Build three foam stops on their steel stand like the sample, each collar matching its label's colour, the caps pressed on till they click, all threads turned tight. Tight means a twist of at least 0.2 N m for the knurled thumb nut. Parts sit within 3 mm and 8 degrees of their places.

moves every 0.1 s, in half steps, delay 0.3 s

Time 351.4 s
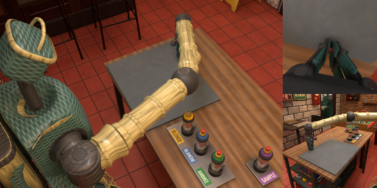C549 R529807590500600500459500591010e521735471

R500460480
R500452450
R497454420e566470422
R499458402e573470401
R497462394e566468402
R496464394e558472405
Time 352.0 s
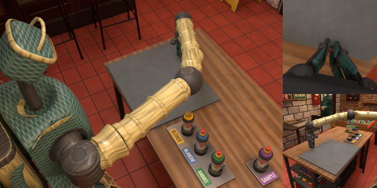C549 R529800582501600500459500591010e530728460

R496464394497498501500e551470402
R497464394e545476406
R498464393e541478400
R498462393e535478404
R496464392e530476400
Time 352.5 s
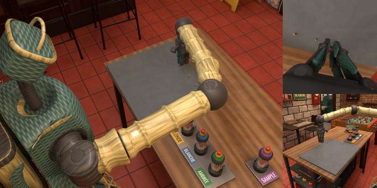C549 R528790554501600501458500591010e546720432

R497462394e525476402
R496464394e520480402
R496464394e517484400
R497464394e511484403
R498464393e507484397
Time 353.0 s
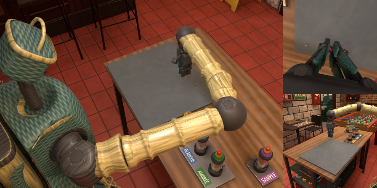C549 R528780525501600501458500591010e554713405

R497464394e504486395
R496462394e500490393
R496462392497498501500e495492395
R496464392e491498394
R497470396e487498394
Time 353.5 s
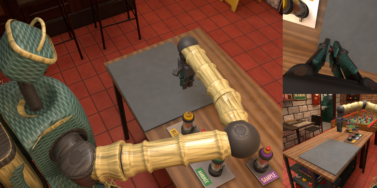C549 R526769493501600501458499591010e556709376

R498482403e484504406
R497496416e484512415
R498512443
R499522467
R501518487
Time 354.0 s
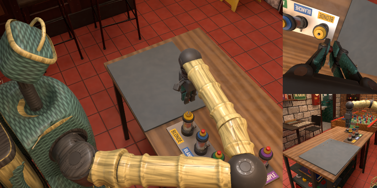C549 R525763466501600501458500591010e552710348

R500512496
hold
hold
hold
hold
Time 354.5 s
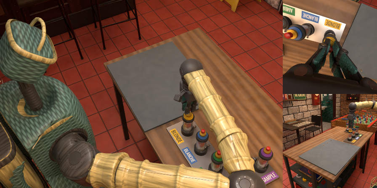C549 R526767461500600500458500591010e551712344

hold
R497500501
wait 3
R499506502
R502512501
R502516501
R500518500
R497518501
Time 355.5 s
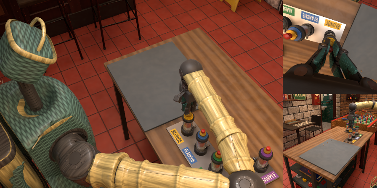C549 R526768461500600500458500591010e551713344

R497516501
hold
hold
R499508502
R499502502e502510501
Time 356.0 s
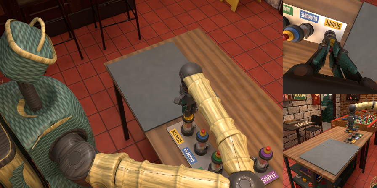C549 R526771461501600500458500591010e551713344

R499498502e502506496
R499494502e501500498
R499492502
hold
hold
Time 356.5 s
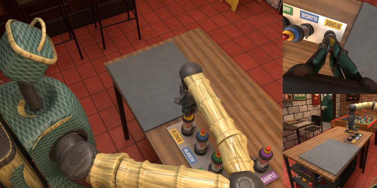C549 R526771461500600500458500591010e551714344

R499492502500500500519
hold
hold
R498500499
hold
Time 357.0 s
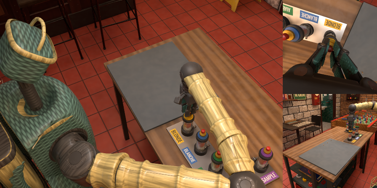C549 R526770461500600500457500591028e551714344

hold
hold
R499484502500500500540
R497466501500500500540
R494446499500500500540
R489434495500500500540e494476498
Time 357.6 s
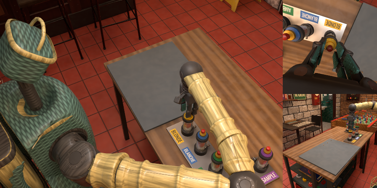C549 R526769461500600500457500591029e551713344

R472434488500500500540e493478495
R459444480e493480491
R459456480
R465470485
R476480490
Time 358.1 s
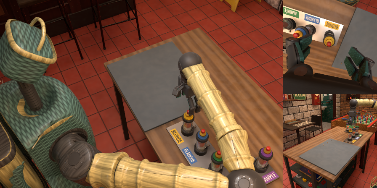C549 R521754459500600500457500590110e550707343

R485486494
R491492496
hold
hold
hold
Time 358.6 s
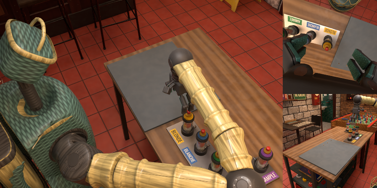C549 R514747455500600500458500591111e549704341

hold
hold
hold
hold
hold
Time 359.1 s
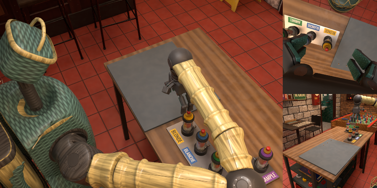C549 R514747455500600500458500591111e549704341

hold
hold
hold
hold
hold
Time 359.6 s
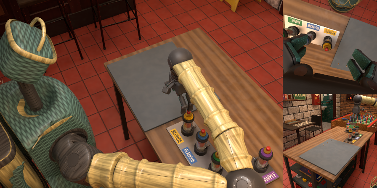C549 R514747455500600500458500591111e549704341

done
